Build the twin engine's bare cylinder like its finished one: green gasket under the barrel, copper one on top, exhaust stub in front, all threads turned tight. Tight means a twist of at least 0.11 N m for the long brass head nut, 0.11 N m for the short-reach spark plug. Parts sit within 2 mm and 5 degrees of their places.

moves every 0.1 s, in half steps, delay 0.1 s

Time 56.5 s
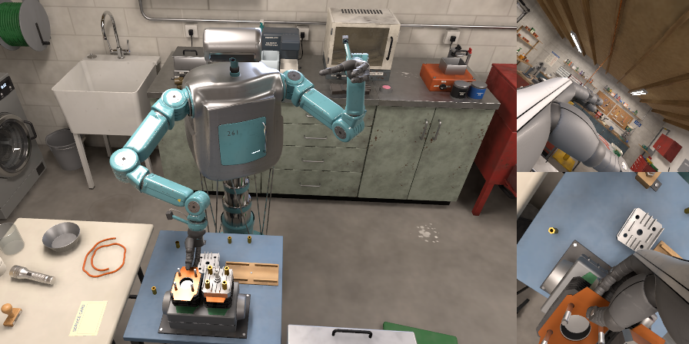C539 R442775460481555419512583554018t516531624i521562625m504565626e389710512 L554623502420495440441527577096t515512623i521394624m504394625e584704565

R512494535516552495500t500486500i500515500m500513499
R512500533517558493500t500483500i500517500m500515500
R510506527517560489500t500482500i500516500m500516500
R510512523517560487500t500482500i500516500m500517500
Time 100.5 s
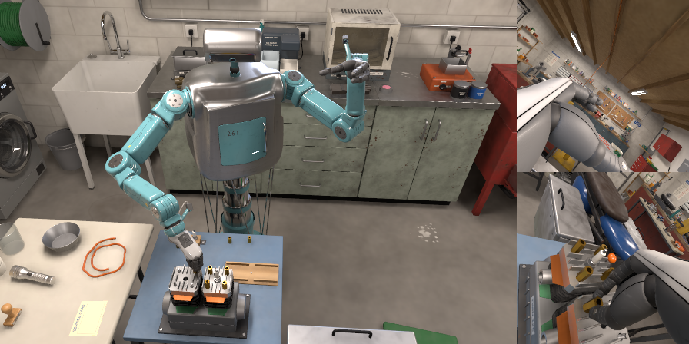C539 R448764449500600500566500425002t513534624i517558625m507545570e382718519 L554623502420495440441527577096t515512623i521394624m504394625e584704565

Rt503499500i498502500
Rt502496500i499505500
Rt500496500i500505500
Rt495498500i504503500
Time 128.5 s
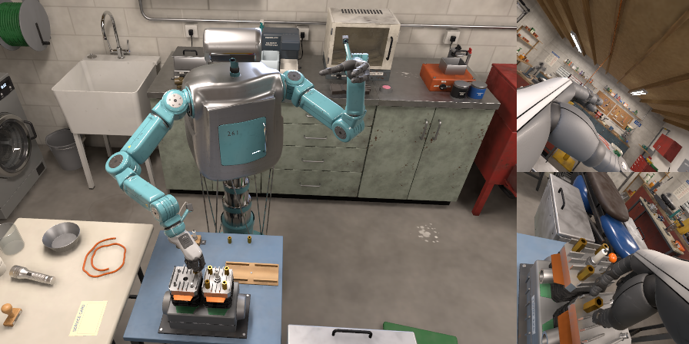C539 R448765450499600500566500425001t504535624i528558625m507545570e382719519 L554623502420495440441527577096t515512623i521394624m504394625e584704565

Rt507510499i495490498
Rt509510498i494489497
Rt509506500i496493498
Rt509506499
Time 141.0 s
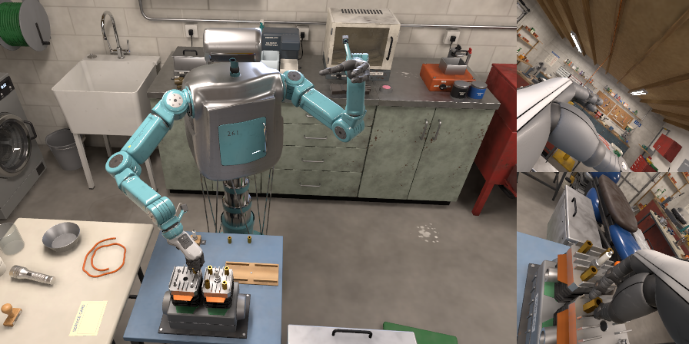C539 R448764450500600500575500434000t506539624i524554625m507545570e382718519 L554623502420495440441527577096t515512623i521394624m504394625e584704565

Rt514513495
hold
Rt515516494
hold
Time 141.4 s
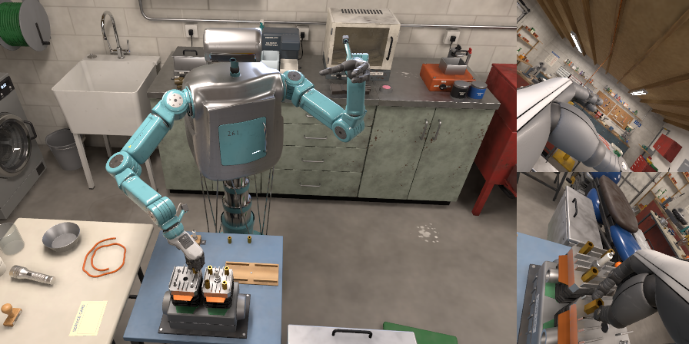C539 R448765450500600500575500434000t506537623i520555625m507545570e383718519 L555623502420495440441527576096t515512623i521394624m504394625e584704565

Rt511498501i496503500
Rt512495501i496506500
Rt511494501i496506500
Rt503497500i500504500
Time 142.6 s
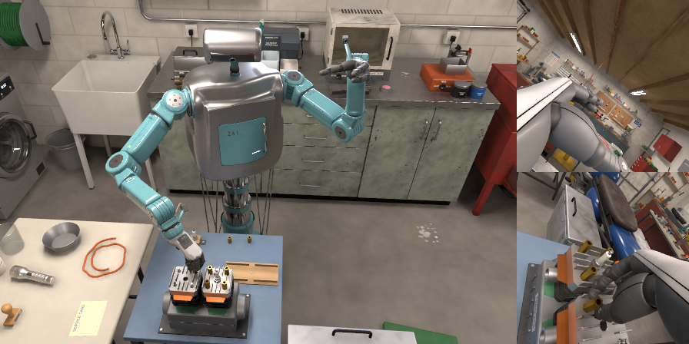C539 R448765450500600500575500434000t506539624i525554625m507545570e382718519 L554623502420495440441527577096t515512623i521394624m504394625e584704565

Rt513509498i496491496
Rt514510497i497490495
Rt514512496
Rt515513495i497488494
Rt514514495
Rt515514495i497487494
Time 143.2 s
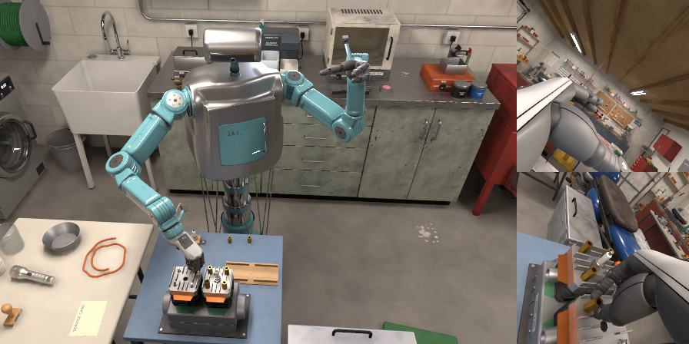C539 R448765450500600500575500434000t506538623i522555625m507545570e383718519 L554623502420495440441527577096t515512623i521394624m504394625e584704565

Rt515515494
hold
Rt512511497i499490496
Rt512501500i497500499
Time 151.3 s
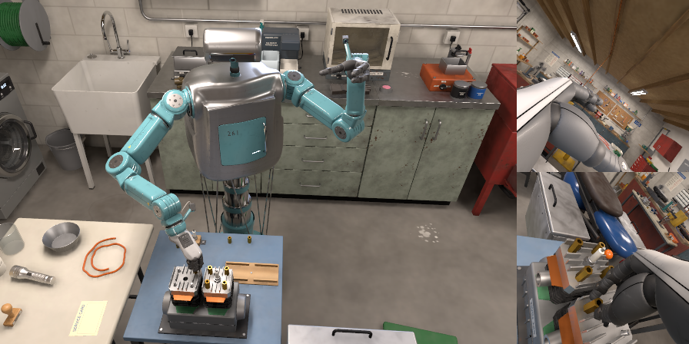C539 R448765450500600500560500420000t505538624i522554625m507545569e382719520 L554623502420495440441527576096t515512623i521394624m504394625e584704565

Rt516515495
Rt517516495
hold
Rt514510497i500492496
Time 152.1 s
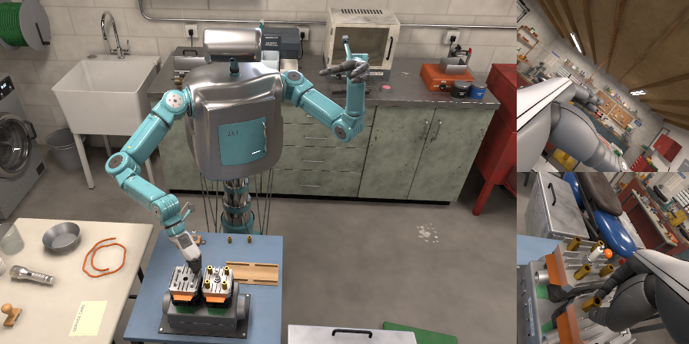C539 R447764449500600500560500420007t516531624i515561625m507545569e382719520 L554623502420495440441527577096t515512623i521394624m504394625e584704565

Rt500499500i501502500
Rt498500500
Rt500501500i499500500
Rt499500500i499500500m500499503
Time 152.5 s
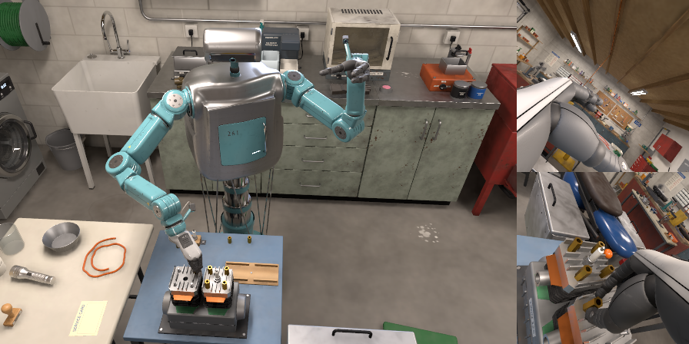C539 R448765449500600500560500420009t516530624i516563625m507545569e382719520 L554623502420495440441527577096t515512623i521394624m504394625e584704565

Ri499500500m500499504
Rm500499504
R502490504t500495500i500505500m500500502
R503470512m500500502
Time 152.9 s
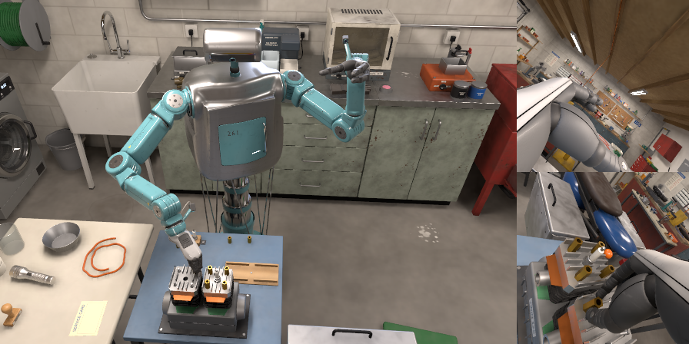C539 R448764450500600500560500420010t515529624i515564625m507543573e382719520 L554623502420495440441527577096t515512623i521394624m504394625e584704565

R510466535500496502500i500504500
R519480569500492500500
R527502598500486500500
R530518612500484500500
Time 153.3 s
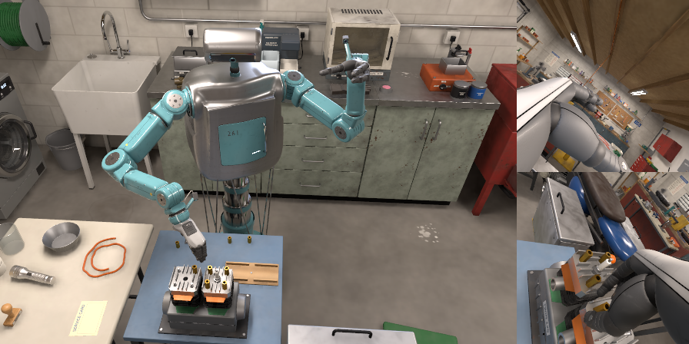C539 R452760463500600499564500423015t515525624i515568625m507543575e377717523 L554623502420495440441527577096t515512623i521394624m504394625e584704565

R532534614502480500500
R533552610502478500500
R533564606502476500500
R531570604502476500500
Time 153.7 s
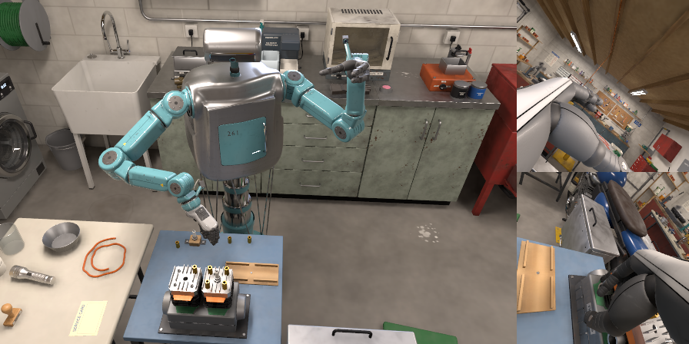C539 R459770486499600500575500434016t516525624i515568625m507543575e373721529 L554623502420495440441527577096t515512623i521394624m504394625e584704565

R529572602502476500500e498528524
R529574602500476500500e502532524
R529574600500478500500
R527572600500480500500
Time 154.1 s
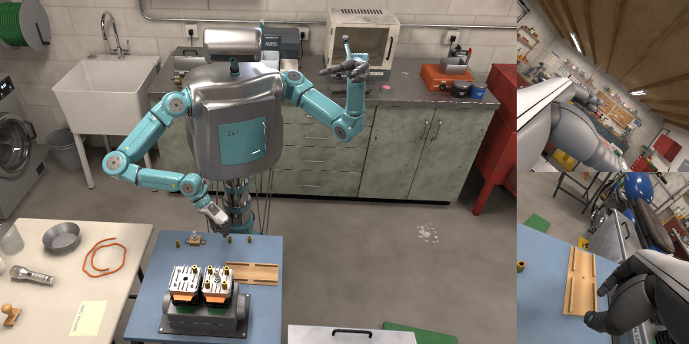C539 R465785508499600500585501448016t516525624i515568625m507543575e374729534 L554623502420495440441527577096t515512623i521394624m504394625e584704565

R526568592500482500500
R523566578502486500500
R515560551502492500500
R506550524500496500500
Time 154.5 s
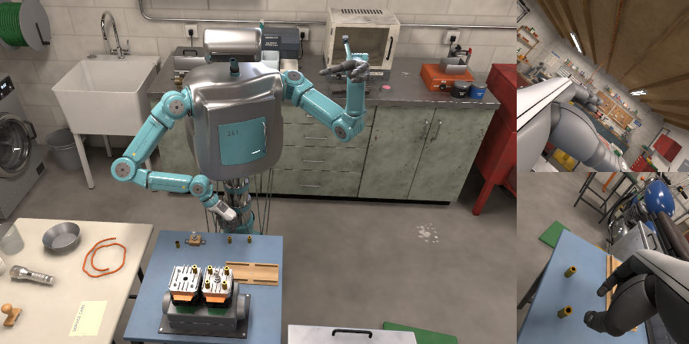C539 R470799524499600500590501457016t516525624i515568625m507543575e377738541 L554623502420495440441527577096t515512623i521394624m504394625e584704565

R502534506
R500516500
hold
hold
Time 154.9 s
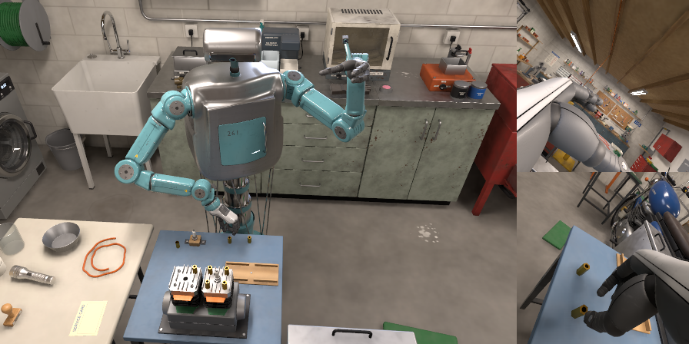C539 R470803525499600500590501457016t516525624i515568625m507543575e378739542 L554623502420495440441527577096t515512623i521394624m504394625e584704565

R498514500500500498500t500501500
R498528500t500503500i500496499m500500499
R500534500t500501500i500499500
R500532500t500503499i501496499
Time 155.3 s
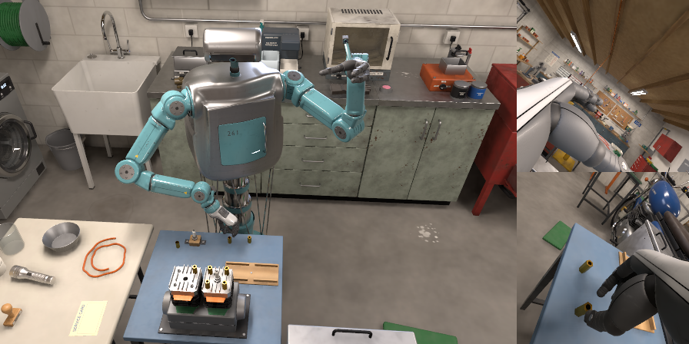C539 R470808525500600500591500457013t516527624i515566625m507543574e378741543 L554623502420495440441527577096t515512623i521394624m504394625e584704565

R500530500t500499500i500502500
R500524500t499499501
R500514500
hold
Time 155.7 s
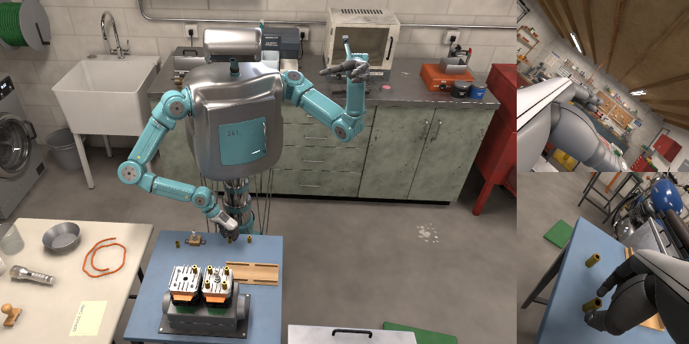C539 R470813525500600500591500457014t515526624i516567625m507543574e379742545 L554623502420495440441527577096t515512623i521394624m504394625e584704565

hold
Rt500504500i499499501
Rt500506500i499497501
Rt500506500i500496500
Rt500506500i501493500
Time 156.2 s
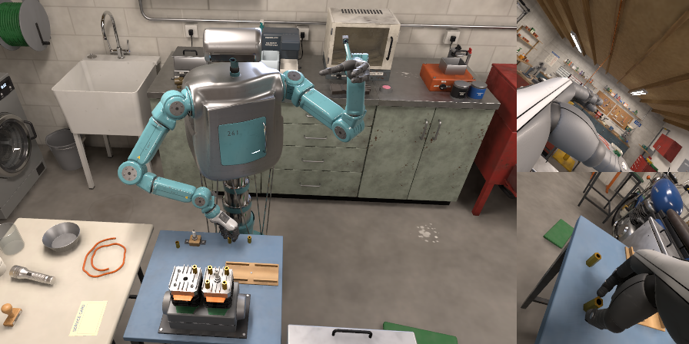C539 R470813525500600500591500457009t515531625i515566626m507543574e379742545 L554623502420495440441527577096t515512623i521394624m504394625e584704565

Rt500505500i501493500
Rt500505500i501494500
Rt500502499i500497499
Rt501508497i501492497m500500499
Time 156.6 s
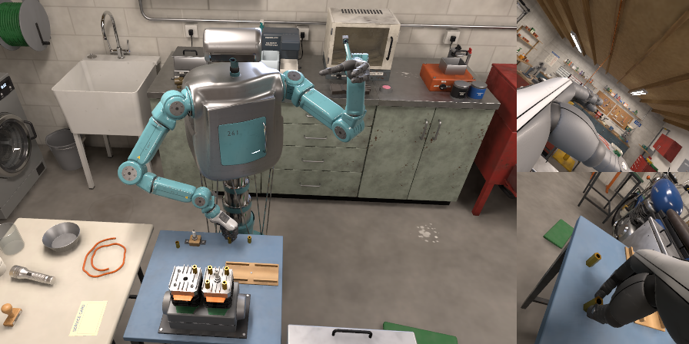C539 R470813525500600500591500457003t515534625i516560626m507543574e379742545 L554623502420495440441527577096t515512623i521394624m504394625e584704565

Rt501514495i502487495m500500497
Rt502517494i503484494
Rm500500497
Rm500500497
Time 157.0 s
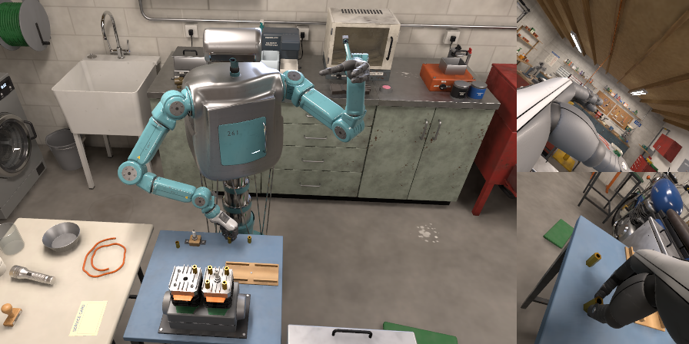C539 R470813525500600500591500457001t515536624i516559625m507543571e379742545 L554623502420495440441527577096t515512623i521394624m504394625e584704565

Rm500500497
Rm500500497
hold
R500496500m500500497
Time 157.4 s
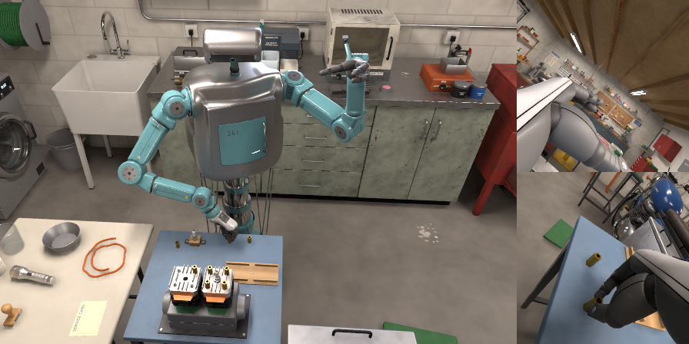C539 R470813525500600500590500457001t515536624i516559625m507544567e379742545 L554623502420495440441527577096t515512623i521394624m504394625e584704565

R500478498
R497456492m500500497
R488440469500504500500
R479432448500506500500
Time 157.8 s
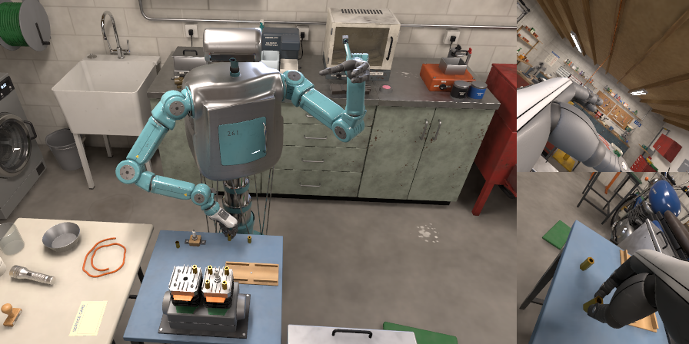C539 R469805522500600500590500457001t515536624i516559625m507544564e377739542 L554623502420495440441527577096t515512623i521394624m504394625e584704565

R473432432502508500500m500501499
R469434424502508500500
R467434422500510500500
R467436422500512500500
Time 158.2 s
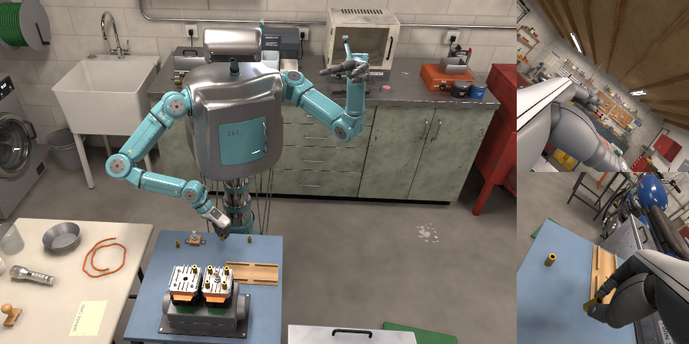C539 R463791507500600500587500451001t515536624i516559625m507545563e372728535 L554623502420495440441527577096t515512623i521394624m504394625e584704565

R467436422500512500500
R467436420500512500500
R469436420500514500500
R469436422500514500500
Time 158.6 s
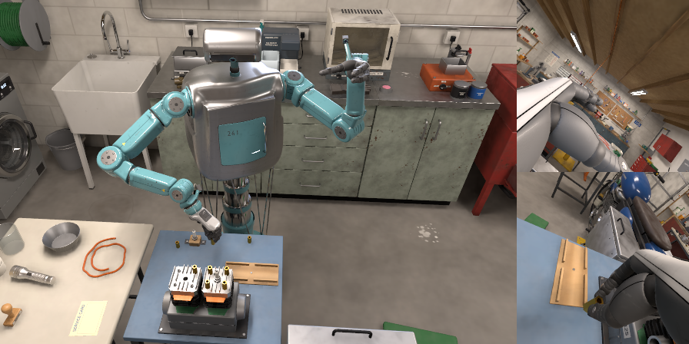C539 R456777490500600500582500443001t515536624i516559625m507545563e369719531 L554623502420495440441527577096t515512623i521394624m504394625e584704565

R469436422498514500500
R467436420498514500500
R467438420500514500500
R465442417500512500500
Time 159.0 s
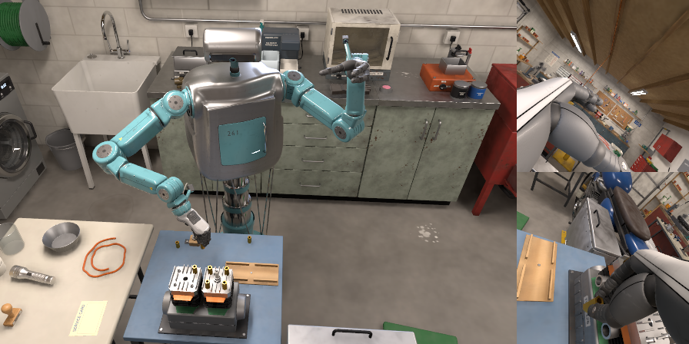C539 R449764474501600500576499435001t515536624i516559625m507545563e369713528 L554623502420495440441527576096t515512623i521394624m504394625e584704565

R464452413500512502500
R462464407500512502500
R462476403500512500500e526490472
R462488403498510500500e532496470
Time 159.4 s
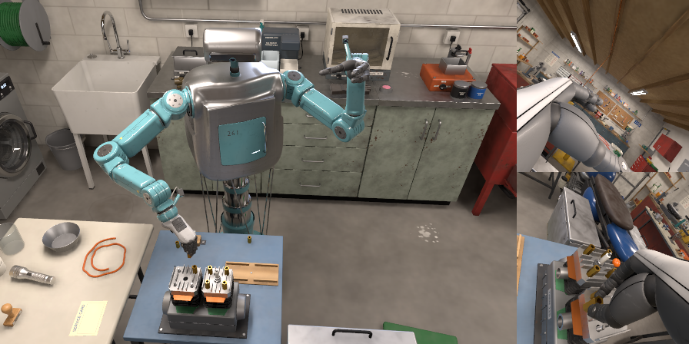C539 R441756454500600501570500429001t515536624i516559625m507545563e373711522 L554623502420495440441527576096t515512623i521394624m504394625e584704565

R462496407498508500500
R467506420498506500500
R478520446498506502500
R490530475
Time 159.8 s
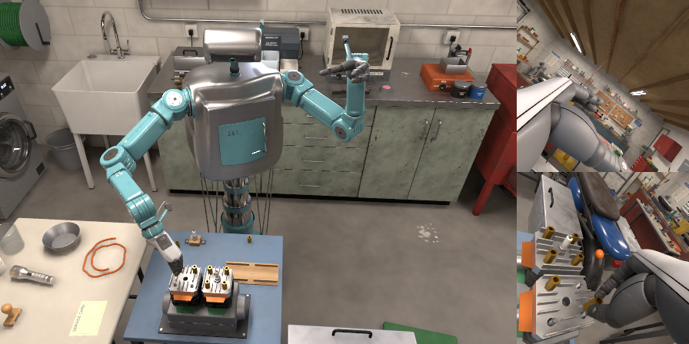C539 R434757438501600500567500425001t515536624i516559625m507545563e381712517 L554623502420495440441527576096t515512623i521394624m504394625e584704565

R496522494
R498508500500500500500
R500502500
hold
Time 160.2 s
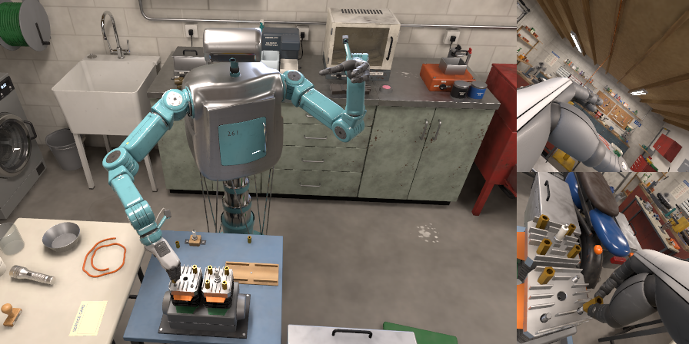C539 R433759437500600500566500425001t515536624i516559625m507545563e382713517 L554623502420495440441527577096t515512623i521394624m504394625e584704565

hold
hold
R500504500
R500510500
R500512500
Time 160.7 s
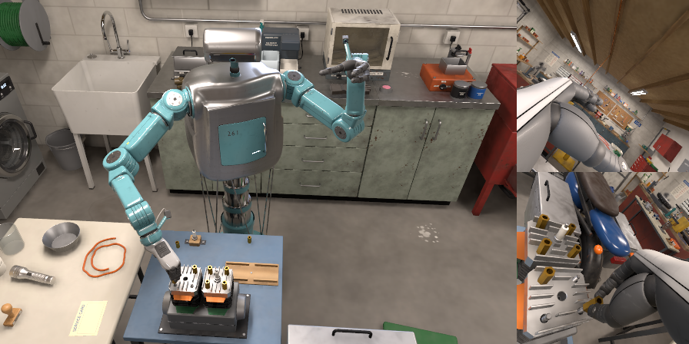C539 R434760437500600500566500425001t515536624i516559625m507545563e382713517 L554623502420495440441527577096t515512623i521394624m504394625e584704565

R500512500t503516495
R500512500
R500512500
R500510500
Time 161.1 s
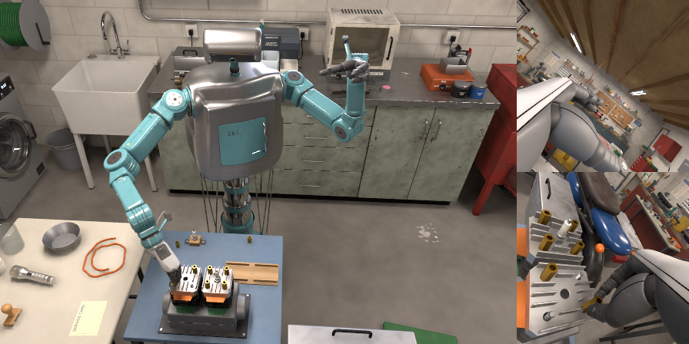C539 R433763437500600500566500425001t516536624i516559625m507545563e383714517 L554623502420495440441527577096t515512623i521394624m504394625e584704565

R500510500
R500500500
hold
hold
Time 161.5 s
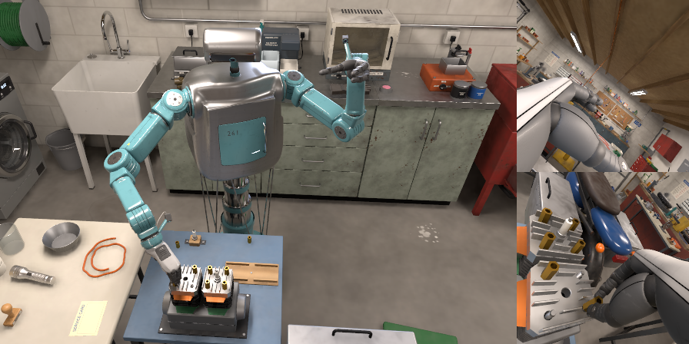C539 R433763437500600500566500425002t516535625i516559625m507545563e383714517 L554623502420495440441527577096t515512623i521394624m504394625e584704565

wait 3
Rt501511497i501490497
Rt500501499i500499499m500500502
Rt500495500i500505500m500500503
Rt498496500i503504500
Rt493499500i507501500m500500502
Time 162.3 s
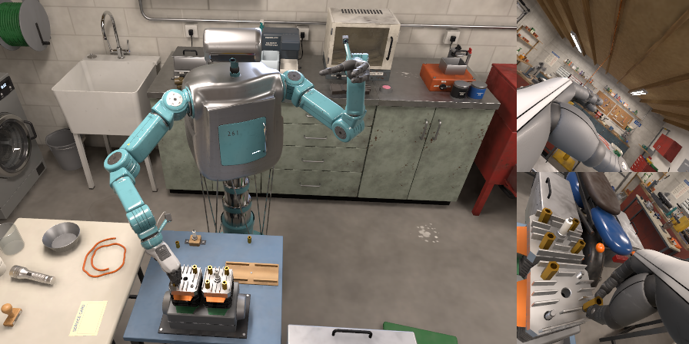C539 R433763437500600500566500425007t515532625i517562625m507545565e383714517 L554623502420495440441527577096t515512623i521394624m504394625e584704565

Rt490503500i510497500m500500502
Rt490505500i509495500
Rt496506500i504494500m500500502
Rt503509499i498492498
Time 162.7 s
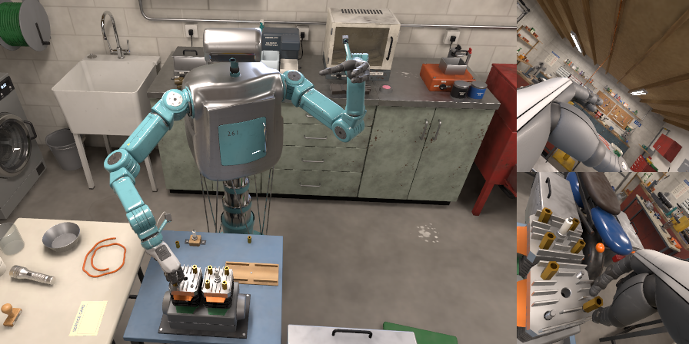C539 R433763437500600500566500425001t504536625i528558625m507545568e383714517 L554623502420495440441527577096t515512623i521394624m504394625e584704565

Rt508511498i494489497
Rt509511498i495489497
Rt510507499i497492498m500500501
Ri497493497
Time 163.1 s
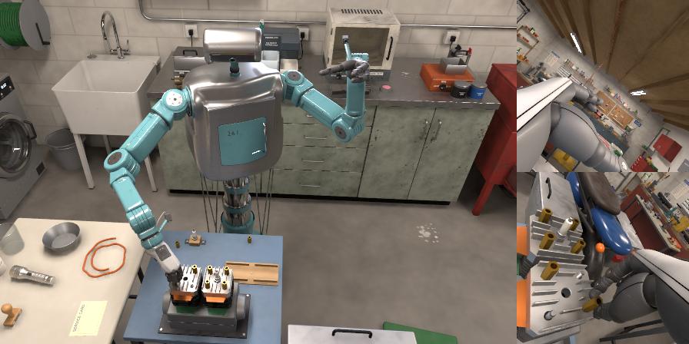C539 R433763437500600500566500425000t508538625i525555626m507545569e383714517 L554623502420495440441527577096t515512623i521394624m504394625e584704565

Rt510508498i496492496
Rt509509497i495491496
Rt509510497
Rt509511496i497490496
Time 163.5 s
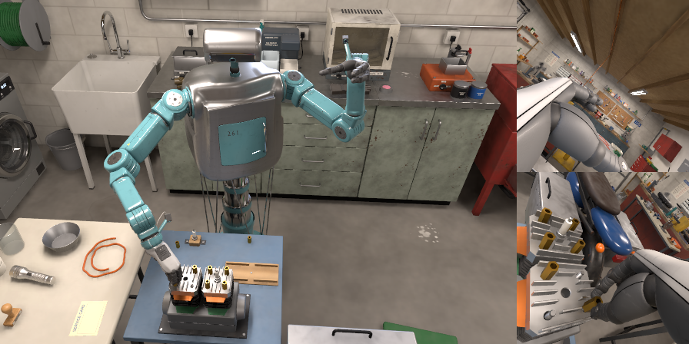C539 R433763437500600500566500425000t511536625i520557626m507545569e383714517 L554623502420495440441527577096t515512623i521394624m504394625e584704565

Rt509512496i498489496
Ri498489496
hold
Rt502499499i498502499
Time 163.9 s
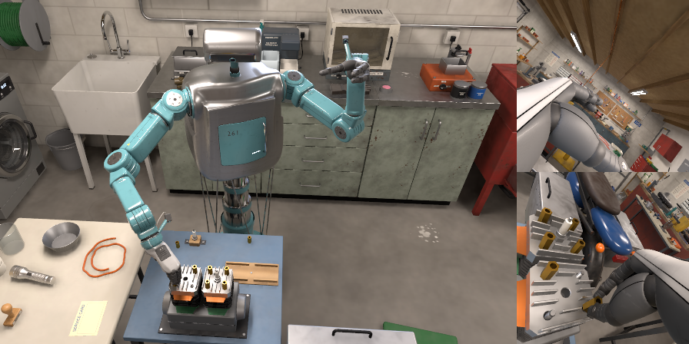C539 R433763437500600500566500425002t516535625i516558626m507545569e383714517 L554623502420495440441527577096t515512623i521394624m504394625e584704565

Rt502496499i499505499
Rt500496500i501504500
Rt495498500i505502500
Rt490502500i509499500
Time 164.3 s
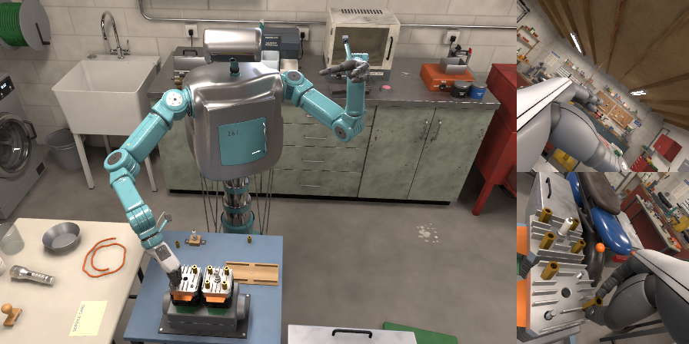C539 R433763437500600500566500425008t515531625i518563625m507545569e383714517 L554623502420495440441527577096t515512623i521394624m504394625e584704565

Rt488505500i510496500
Rt492506500i507494500
Rt499508499i501492499
Rt507511499i496490498
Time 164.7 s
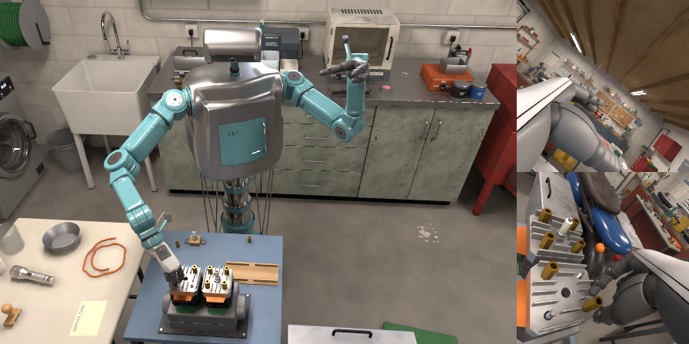C539 R433763437500600500566500425000t504537625i527557625m507545569e383714517 L554623502420495440441527577096t515512623i521394624m504394625e584704565

Rt510511498i495489497
Rt510507499i496492498
hold
Rt510507498i496492496
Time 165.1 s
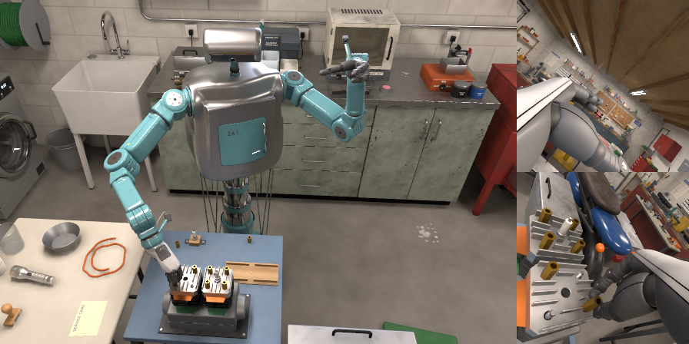C539 R433763437500600500566500425000t508538625i525556626m507545569e383714517 L554623502420495440441527577096t515512623i521394624m504394625e584704565

Ri496492496
Rt510509497i496491496
Rt510510496i496490496
Rt509511496i496490496
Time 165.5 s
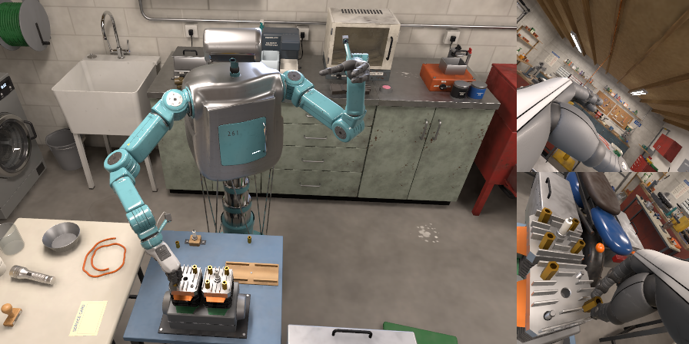C539 R433763437500600500566500425000t511536625i520558626m507545569e383714517 L554623502420495440441527577096t515512623i521394624m504394625e584704565

Rt509512496
R500500500
Rt503500500i499501500
Rt502497500i499504500
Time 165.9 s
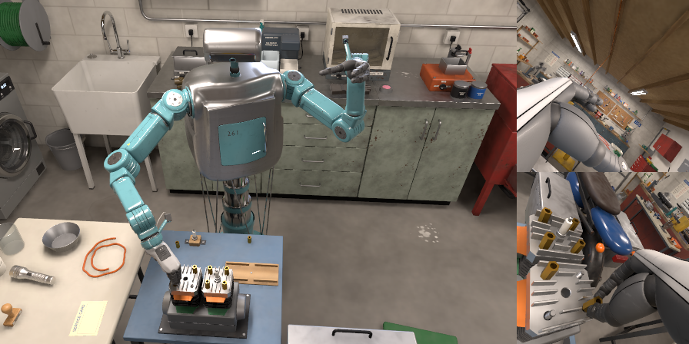C539 R433763437500600500566500425003t516534625i516559626m507545569e383714517 L554623502420495440441527577096t515512623i521394624m504394625e584704565

Rt501496500i500504500
Rt497498499i503503499
Rt492500500i508500500
Rt488504500i510497500
